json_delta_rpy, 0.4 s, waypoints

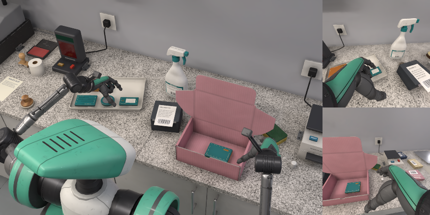R 421 -381 228, 25 52 -82, 91 -42 1, 96, tips 15 -12 123, 21 106 124, 4 106 125, -13 107 122, -28 104 102. L 560 223 138, 13 -56 -82, -97 -23 0, 54, tips 15 0 124, 15 -94 125, 6 -44 74, -10 -41 67, -22 -40 59. Base. Camera -429 -491 1295, 62 32 -72, 42 -91 -5

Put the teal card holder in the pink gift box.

{"right": {"position": {"x": -0.1, "y": -0.1, "z": 0.0}}, "left": {"position": {"x": 19.1, "y": 163.4, "z": -27.7}, "rotation": {"roll": 0.3, "pitch": 0.0, "yaw": 5.2}, "thumb": {"thumb_x": -0.2, "thumb_y": 0.6, "thumb_z": 0.0}, "index": {"index_x": 0.0, "index_y": 0.1, "index_z": 0.0}, "middle": {"middle_x": 0.0, "middle_y": -0.1, "middle_z": -0.1}, "ring": {"ring_x": 0.0, "ring_y": 0.0, "ring_z": -0.2}, "little": {"little_x": 0.2, "little_y": 0.1, "little_z": -0.6}}}
